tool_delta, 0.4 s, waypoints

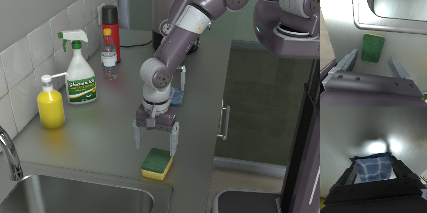R 41 689 1308, 1 97 -26, 100 -3 -7, 94. L -6 637 859, 0 100 1, -95 -1 32, 90. Camera 709, 1 51 86, 100 -1 0

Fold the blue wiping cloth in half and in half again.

R500501499492500502500 L506494519500499500500
